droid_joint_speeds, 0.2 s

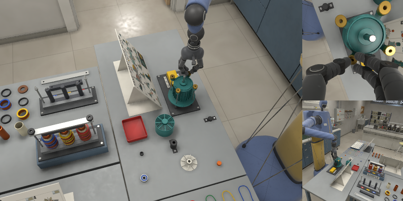R joints 91 64 -111 121 -73 -10 164, 583 -393 201, 0 0 -100, 95 -32 0, 5, tips 0 -15 177, 15 13 178, -15 12 178. Torso joints 895. Base. Camera 1033 484 1357, -15 -54 -83, -96 27 0

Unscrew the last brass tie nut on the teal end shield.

[0.06, -0.02, -0.08, -0.01, 0.04, 0.03, -0.39, 1.00, 0.000, 0.015, 0.002, 0.000, -0.007, 0.000, 0.000, -0.015, 0.000, -0.001, 0.000, 0.000, 0.00]
